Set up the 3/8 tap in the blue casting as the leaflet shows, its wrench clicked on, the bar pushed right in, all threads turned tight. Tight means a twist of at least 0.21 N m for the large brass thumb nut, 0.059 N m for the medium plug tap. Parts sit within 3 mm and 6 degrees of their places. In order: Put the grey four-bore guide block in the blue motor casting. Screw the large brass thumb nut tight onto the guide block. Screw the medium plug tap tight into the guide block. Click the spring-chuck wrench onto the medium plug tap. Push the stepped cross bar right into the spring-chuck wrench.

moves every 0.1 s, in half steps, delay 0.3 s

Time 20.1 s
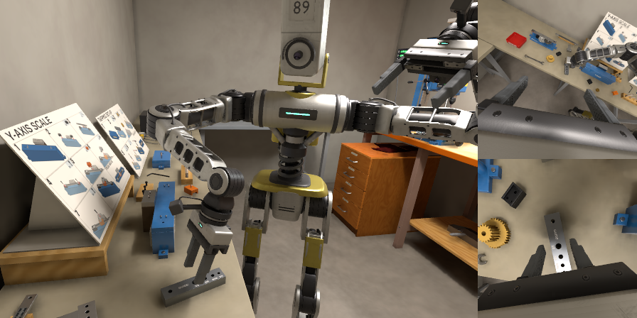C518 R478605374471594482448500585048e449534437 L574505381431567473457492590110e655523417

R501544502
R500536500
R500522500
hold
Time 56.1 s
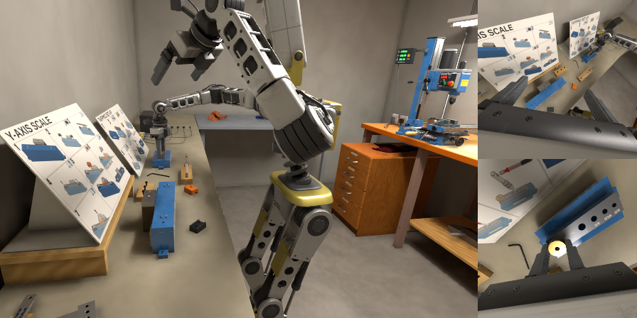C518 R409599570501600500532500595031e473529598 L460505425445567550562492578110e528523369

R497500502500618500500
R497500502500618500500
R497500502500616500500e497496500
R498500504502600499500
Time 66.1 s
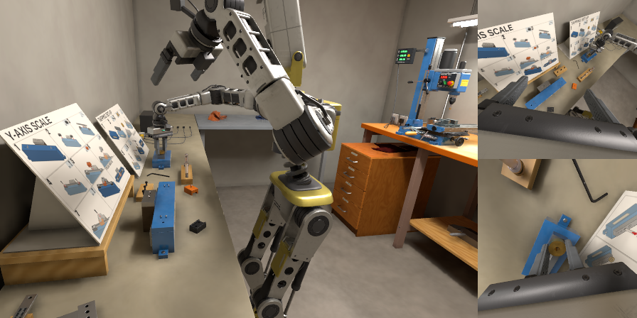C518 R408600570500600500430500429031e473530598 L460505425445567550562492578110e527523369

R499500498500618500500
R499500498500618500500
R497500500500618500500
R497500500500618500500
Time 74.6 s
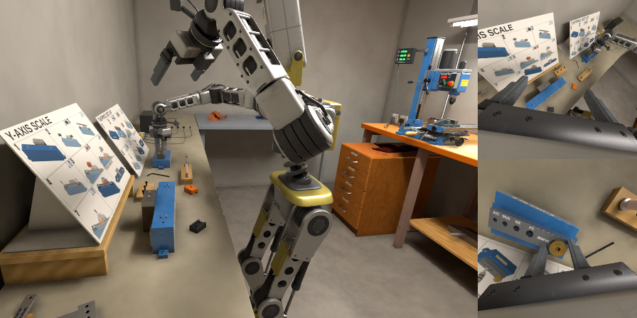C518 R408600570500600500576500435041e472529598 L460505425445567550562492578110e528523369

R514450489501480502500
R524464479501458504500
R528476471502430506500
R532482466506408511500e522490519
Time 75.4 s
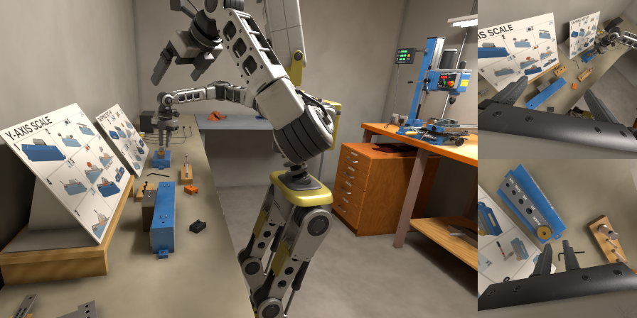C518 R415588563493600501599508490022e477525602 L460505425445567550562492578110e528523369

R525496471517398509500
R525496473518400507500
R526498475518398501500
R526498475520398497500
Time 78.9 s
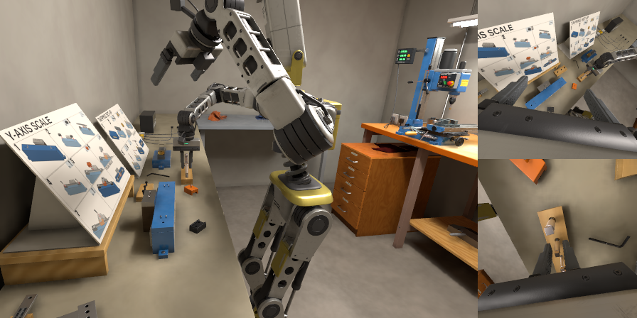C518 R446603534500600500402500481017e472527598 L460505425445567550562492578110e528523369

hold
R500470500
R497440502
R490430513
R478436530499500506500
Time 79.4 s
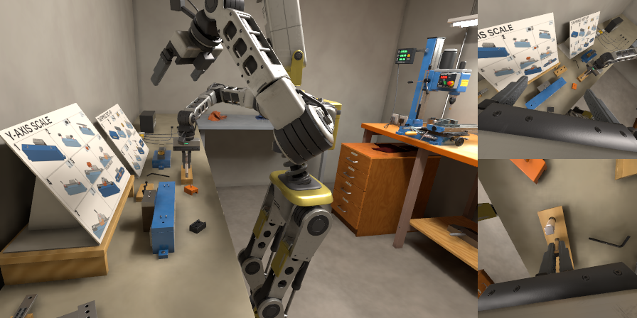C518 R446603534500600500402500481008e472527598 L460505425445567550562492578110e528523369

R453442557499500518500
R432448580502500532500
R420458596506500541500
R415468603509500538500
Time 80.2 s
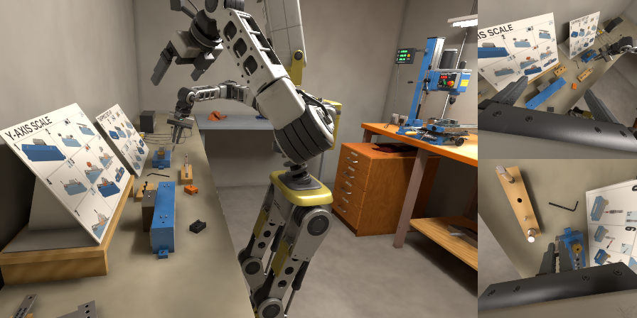C518 R427580557472596503406473480008e489524611 L460505425445567550562492578110e528523369

R455512570494500466500
R456518564495500476500
R460522556497500487500
R474528535
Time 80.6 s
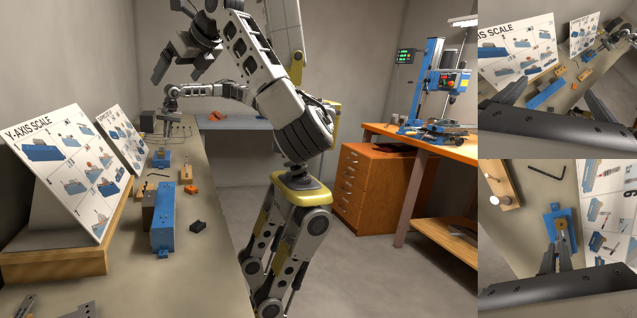C518 R413580578488599502403489480008e484523608 L460505425445567550562492578110e528523369

R489528516
R496516505
hold
R500500500
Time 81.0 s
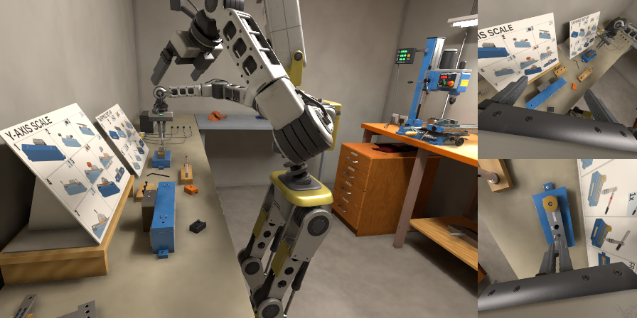C518 R405585589501600500402501480008e475523601 L459505425445567550562492578110e528523369

R500500500
hold
R500506500
R500510500500498500500
R500510500
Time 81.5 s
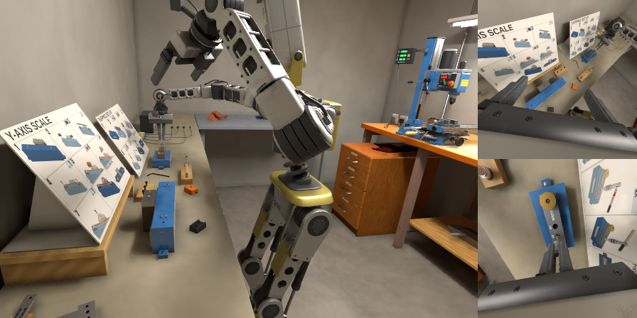C518 R404588590500600500402500480008e475524600 L460505425445567550562492578110e528523369

R500510500
R500510500
R500510500
R500510500
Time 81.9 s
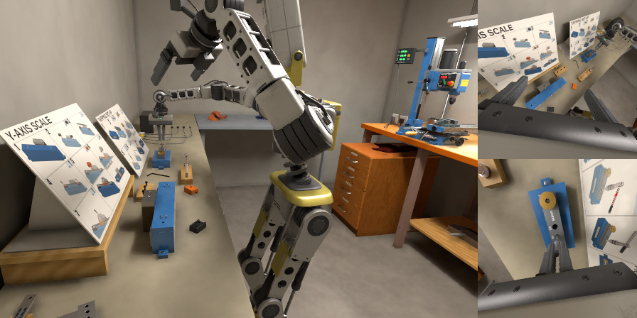C518 R404589590500600500402500479008e475525600 L460505425445567550562492578110e528523369

R500510500
R500510500
R500510500
R500510500
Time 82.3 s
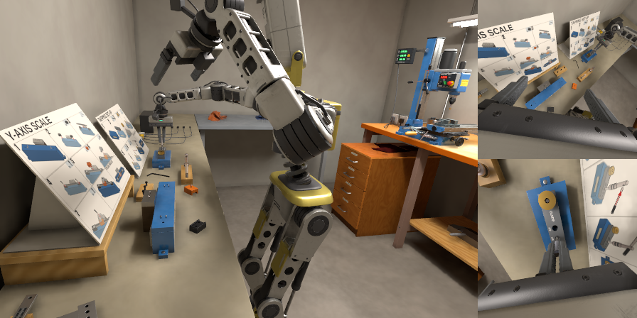C518 R404591590500600500402500479008e475525600 L460505425445567550562492578110e528523369

R500510500
R500510500
R500510500
R500510500
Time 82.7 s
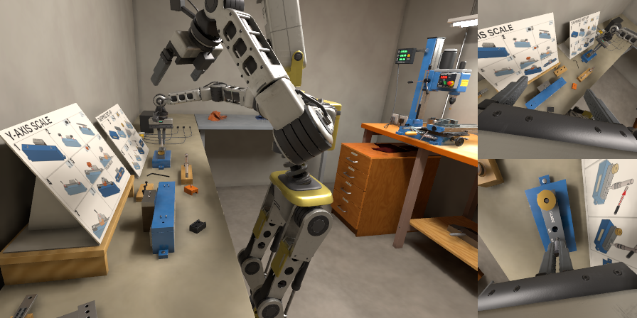C518 R404594590500600500402500479008e474526600 L460505425445567550562492578110e528523369

R500514500
R500500500
hold
hold
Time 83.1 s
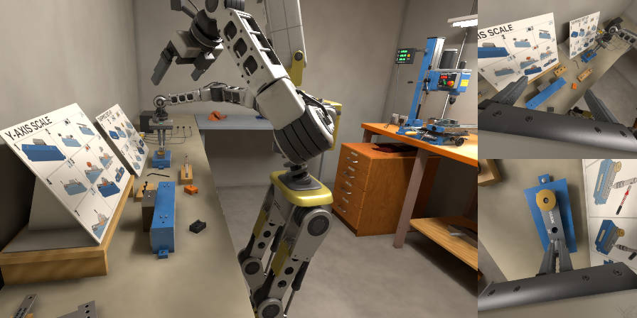C518 R404595590500600500402500479008e474527600 L460505425445567550562492578110e528523369

hold
hold
hold
R500500500498524501500
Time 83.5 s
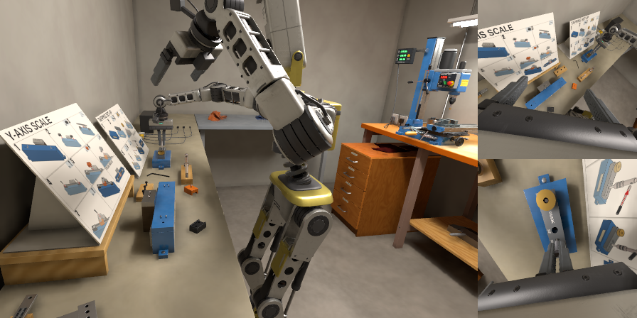C518 R404595590500600500402500479008e474527600 L460505425445567550562492578110e528523369

R500500500498552501500
R500502500500580500500
R500502500500602500500
R500502500498612501500
R500502500498614501500
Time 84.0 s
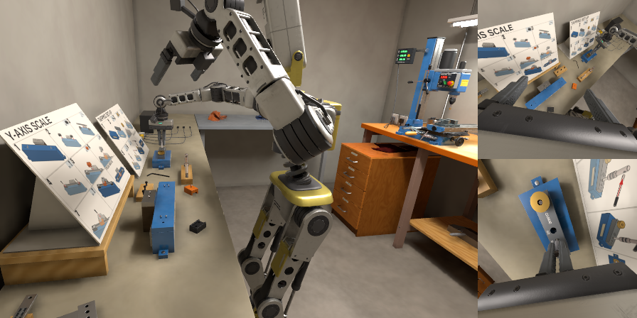C518 R404595590500600500400500498008e475527600 L460505425445567550562492578110e528523369

R499502498500614500500e498494497
R499502498500614500500
R499502498498614501500
R498502501498614501500
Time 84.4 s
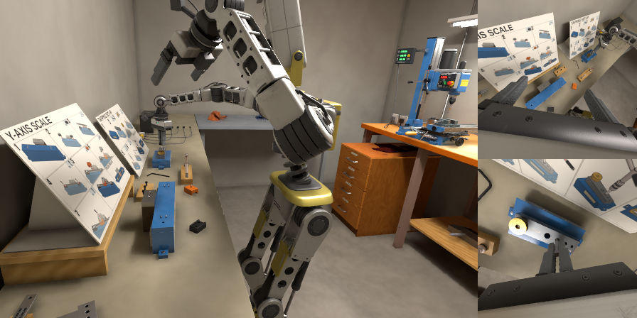C518 R405595590500600500430500572008e475527600 L460505425445567550562492578110e528523369

R497500500500612500500
R497500500500614500500
R498500501498614501500e499494498
R498500501498614501500
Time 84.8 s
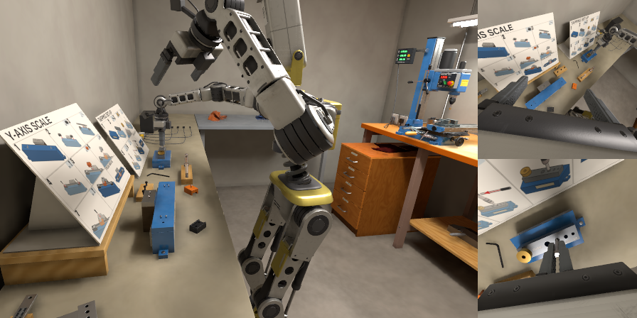C518 R405595590500600500510500600008e475526600 L460505425445567550562492578110e528523369

R498500501500614500500
R498500501499614498500
R498500501498614501500
R498500501500614500500
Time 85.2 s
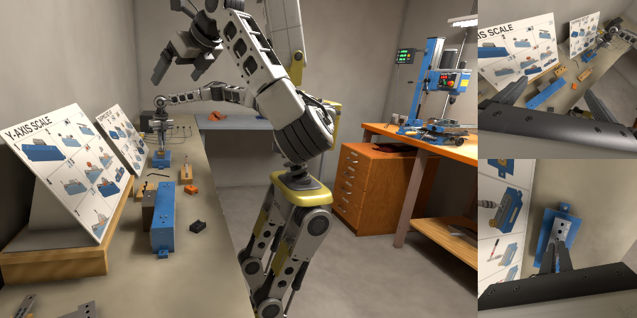C518 R404595589500600500582500557008e474526600 L460505425445567550562492578110e528523369

R498500501497614500500e498492497
R498500501498610501500
R498500501500590500500
R500500503500564500500
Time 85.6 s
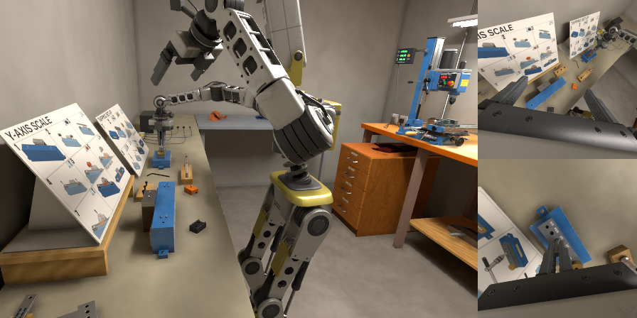C518 R404595589500600500597500474008e474526600 L460505425445567550562492578110e528523369

R500500503500534500500
hold
hold
R500500500500476500511
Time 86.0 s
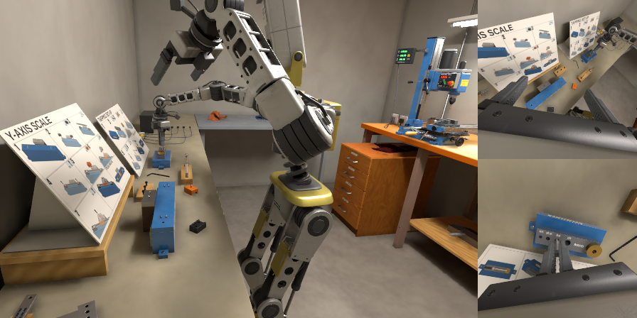C518 R404595590500600500559500419008e474525599 L460505425445567550562492578110e527523369

R501500502500448500500
R501502502500420500500
R500502500500398500500
R500500500500390500500
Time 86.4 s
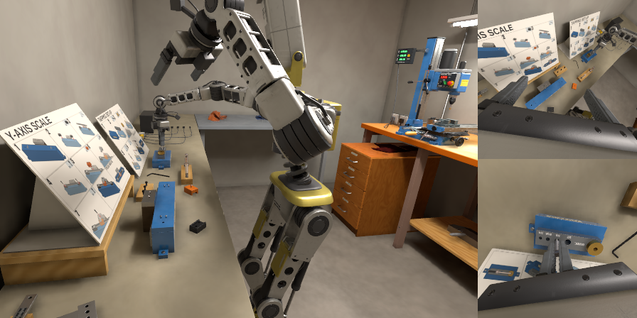C518 R404595590500600500561500420012e474525599 L460505425445567550562492578110e527523369

R500500500500388500500
R500500500501388502500e500494500
R500500500501388502500
R499498498500388500500
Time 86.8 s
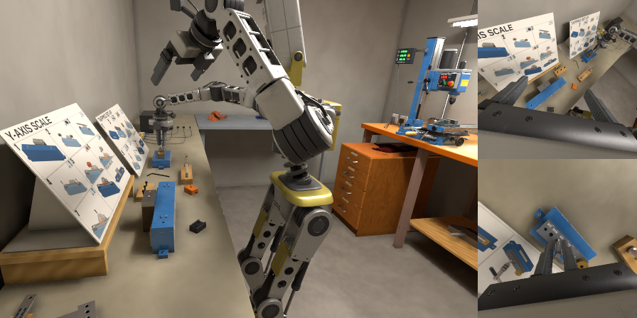C518 R404595590500600500598500479019e474526599 L460505425445567550562492578110e527523369

R500500500500388500500
R500500500500386500500
R501502502500386500500
R500500500500388500500
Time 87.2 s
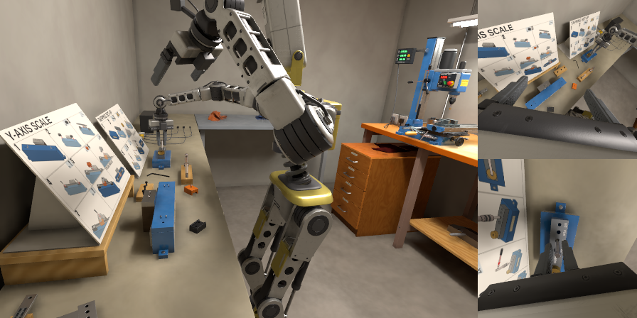C518 R404595590500600500580500560019e474525599 L460505425445567550562492578110e528523369

R500500500500388500500
R500500500500388500500
R501500502500388500500e502498499
R500500500500388500500
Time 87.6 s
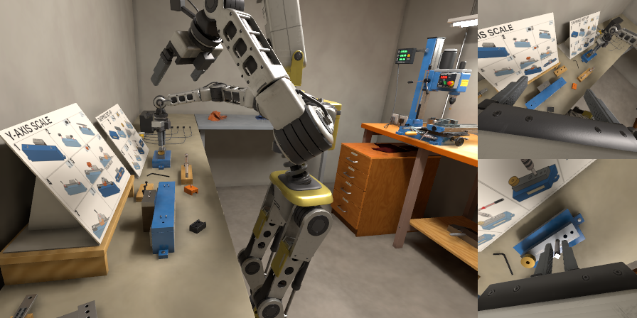C518 R404595590500600500506500600019e474527600 L460505425445567550562492578110e528523369

R500500500498388501500
R500500500498388501500
R501500502501388502500
R500500500501388502500
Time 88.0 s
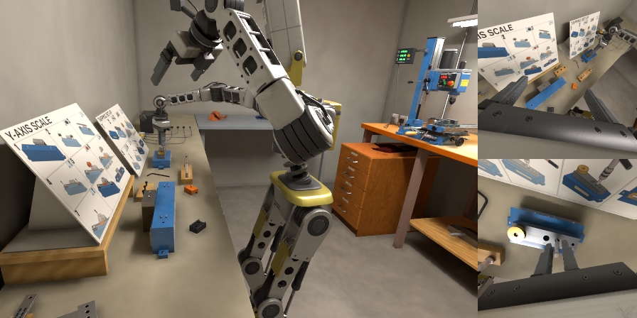C518 R404595590500600500429500570019e474527600 L460505425445567550562492578110e528523369

R499500498500392500500e499496498
R500500500500412500500
R500500500500440500481
R500502500500490500500
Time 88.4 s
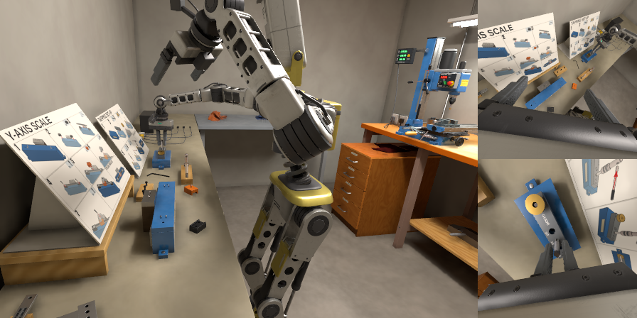C518 R404595590499600500400499492019e475528600 L460505425445567550562492578110e528523369

R499500498500538500500
R500500500500576500500
R500500500500600500500
R500500500500610500500
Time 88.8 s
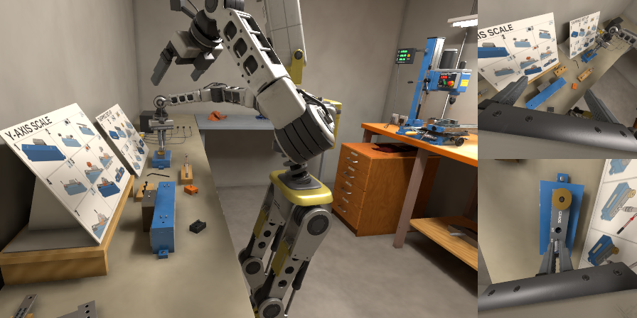C518 R404595590500600500412500452008e475527600 L460505425445567550562492578110e528522369

R499500498500612500500e499494498 Le498500501
R499500498500614500500
R499500498500614500500
R497500500500612500500
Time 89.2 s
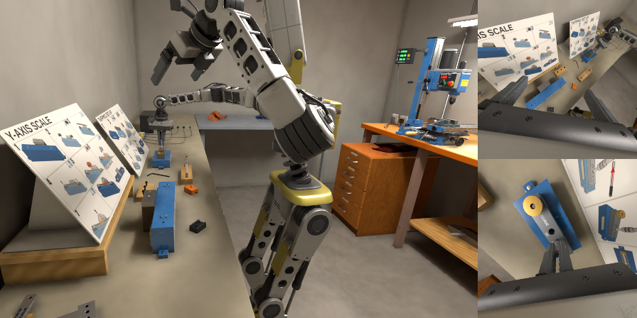C518 R404595590500600500402500519008e475527600 L460505425445567550562492578110e528522369

R497500500498612501500
R497500500498612501500e499494498 Le498500501
R497500500500612500500
R497500500500612500500
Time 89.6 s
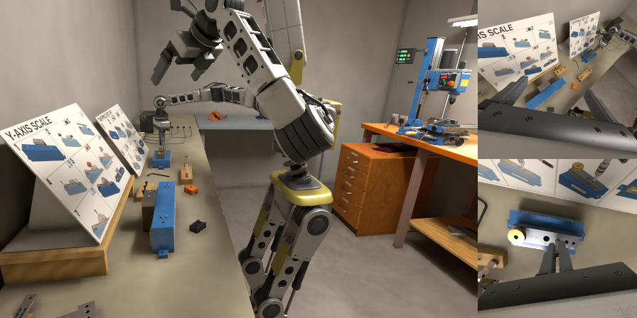C518 R404595590500600500451500587008e474527600 L460505425445567550562492578110e528523369

R498500501500612500500
R497500502500614500500
R497500502500614500500
R497500502500612500500e500494497
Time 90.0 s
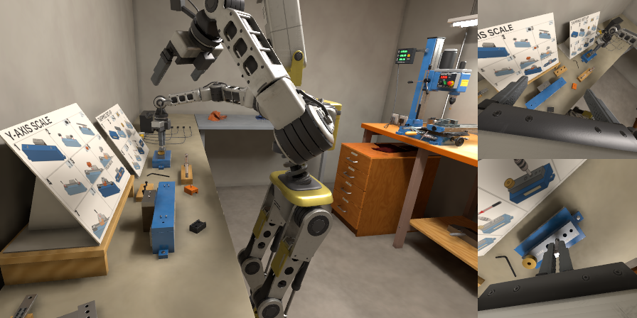C518 R405596590500600500533500594008e474526600 L460505425445567550562492578110e528523369

R498500501498612501500
R498500501500612500500
R500500503500612500500
R500500503498614501500
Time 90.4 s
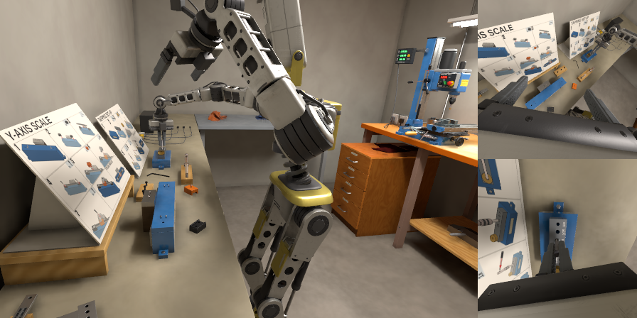C518 R404596589500600500593500537008e474526599 L460505425445567550562492578110e528523369

R500500503498610501500
R500500503500588500500e498490497
R500500503500564500500
R500500503498534501500
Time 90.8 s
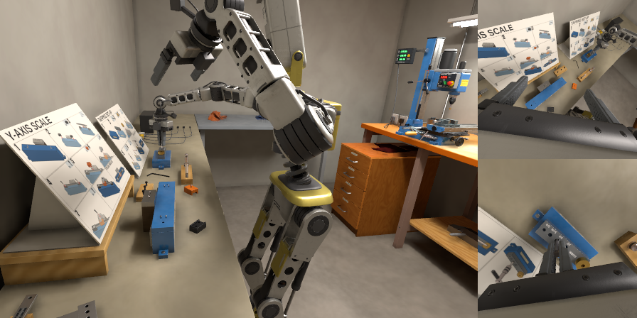C518 R404596589500600500588500453008e474526600 L460505425445567550562492578110e528523369

R501500502498510501500
R501500502500502500500
hold
R501500502498496501511
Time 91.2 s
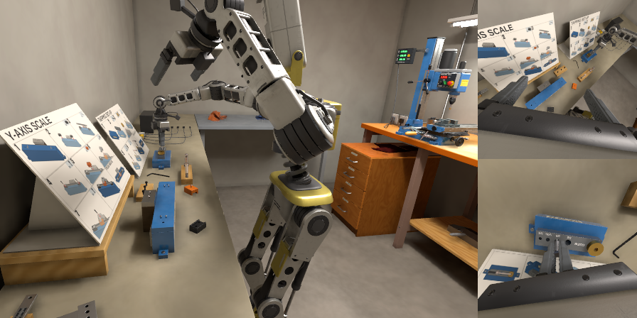C518 R404596590500600500556500417008e474524599 L460505425445567550562492578110e528523369

R501500502500476500500
R500500500500450500500
R499500498500420500500
R500500500500398500500
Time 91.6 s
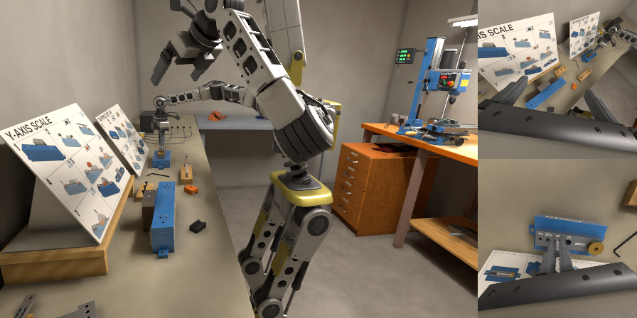C518 R404596590500600500555500417019e474524599 L460505425445567550562492578110e528523369

R500500500500390500500
R500500500500388500500
R500500500501388502500
R500500500501388502500
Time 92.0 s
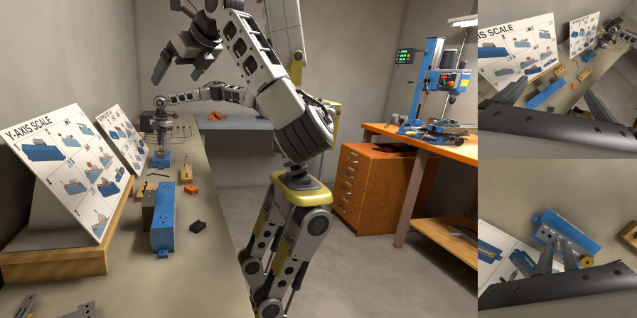C518 R404596590500600500591500459019e474525599 L460505425445567550562492578110e528523369

R500500500500388500500
R500500500500388500500e499498498
R500500500500388500500
R500500500500388500500
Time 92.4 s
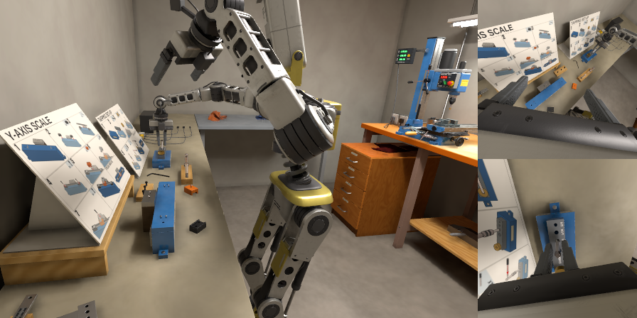C518 R404596590500600500591500542019e474526600 L460505425445567550562492578110e528523369

R500502500500388500500
R500500500500388500500
R500500500500388500500
R500500500500386500500e502498499
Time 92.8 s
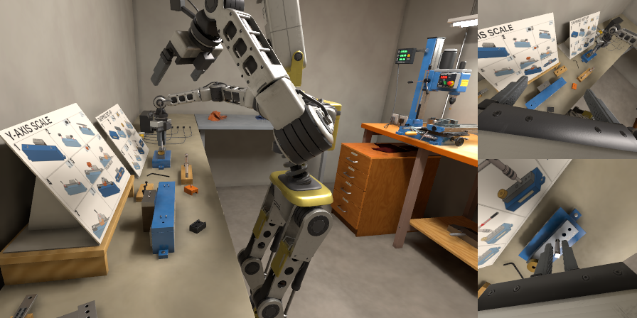C518 R404596590500600500528500596019e474526600 L460505425445567550562492578110e528523369

R500500500500386500500
R500500500498388501500
R500500500500388500500
R500500500501388502500
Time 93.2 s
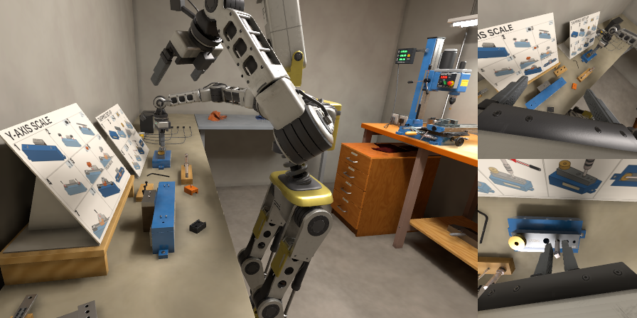C518 R404596590500600500445500584019e474527600 L460505425445567550562492578110e528523369

R500500500500388500500
R501500502500392500500e500498500
R500500500500412500500
R500500500500440500481
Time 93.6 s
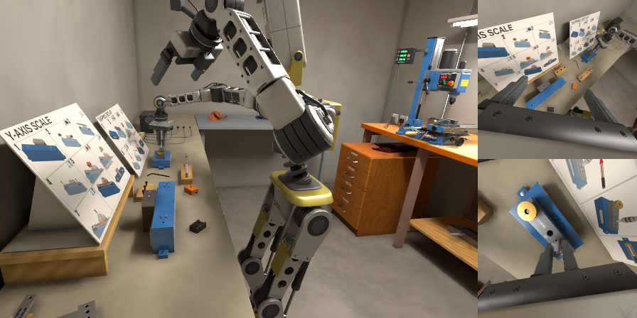C518 R404596590500600500401500513019e475528600 L460505425445567550562492578110e528523369

R500500500500490500500
R500500500500538500500
R500500500500576500500
R500500500500602500500
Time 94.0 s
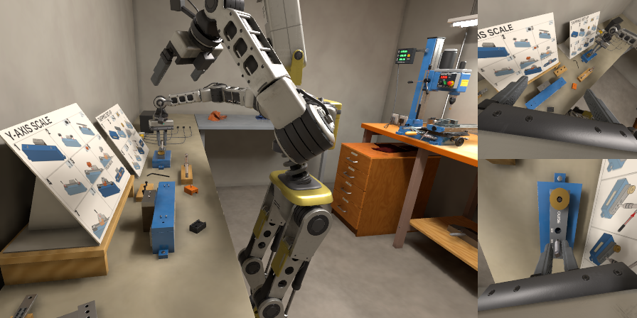C518 R404596590500600500413500450014e474527600 L460505425445567550562492578110e528522369

R500500500500610500500e499492498 Le498500501
R500500500500612500500
R500500500500612500500
R498500501500612500500
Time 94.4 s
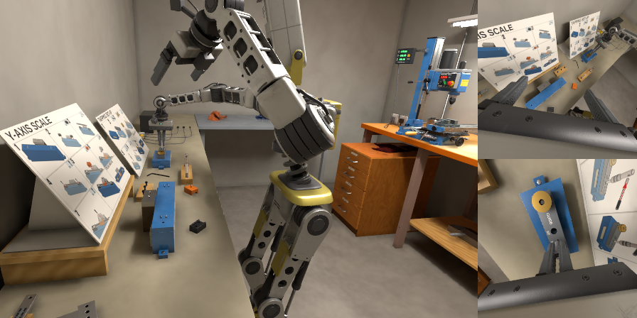C518 R404596590500600500400500499008e474528600 L460505425445567550562492578110e528522369

R498500501500612500500
R498500501500612500500
R498500501500614500500
R498500501500614500500e499492498 Le498500501
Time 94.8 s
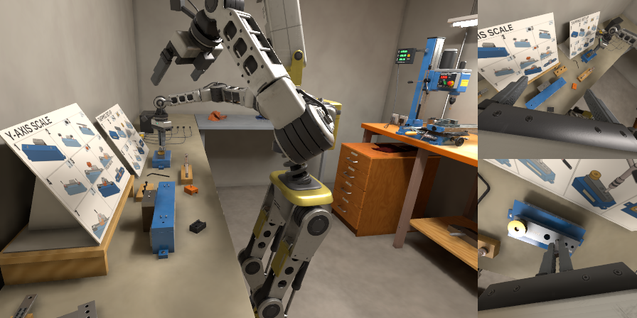C518 R404596590500600500433500574008e474527600 L460505425445567550562492578110e528523369

R498500501500612500500
R498500501500612500500
R498500501500612500500
R498500501498612501500
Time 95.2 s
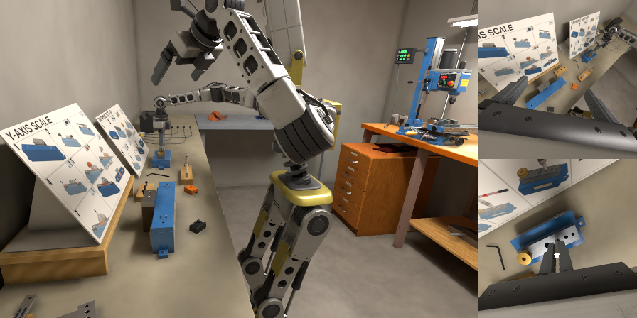C518 R404596590500600500513500599008e474526600 L460505425445567550562492578110e528523369

R498500501498612501500
R498500501500612500500
R498500501500614500500e498494497
R498500501498614501500
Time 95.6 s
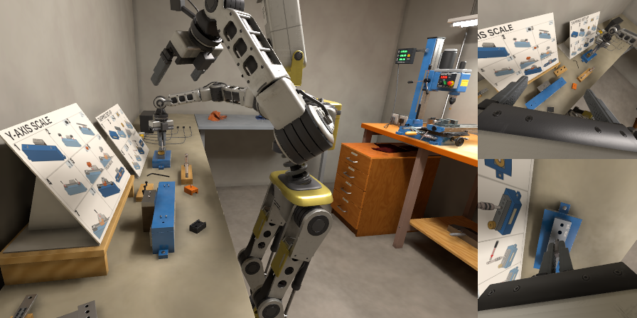C518 R404596590500600500583500556008e474526600 L460505425445567550562492578110e528523369

R498500501500612500500
R498500501500608500500
R500500503498588501500
R500500503498564501500
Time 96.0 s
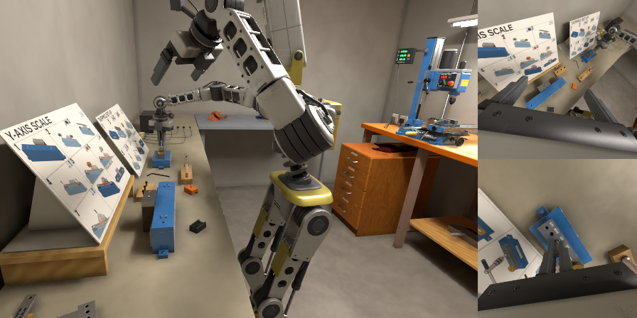C518 R404596590500600500596500473008e474525599 L460505425445567550562492578110e528523369

R498500501500534500500
hold
R501500502498502501500
hold
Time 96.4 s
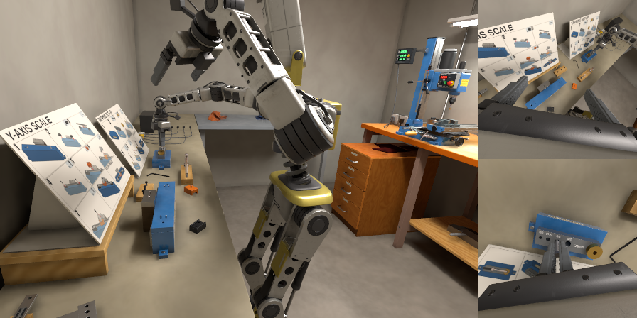C518 R404596590500600500559500419008e474526599 L460505425445567550562492578110e528523369

hold
R498500501500474500511
R498500501500448500500e500494497
R500500503498420501500
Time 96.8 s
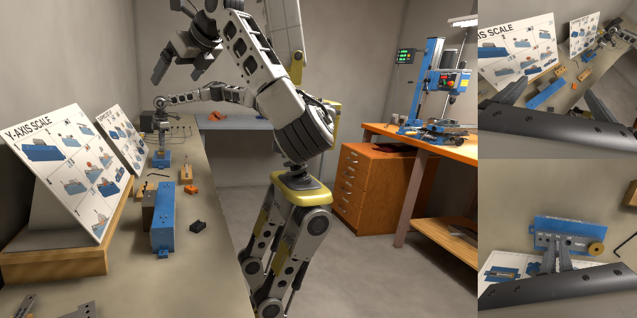C518 R404596590500600500555500416008e474526599 L460505425445567550562492578110e528523369

R500500503498398501500
R498500501501388502500
R498500501501386502500
R502500499500388500500
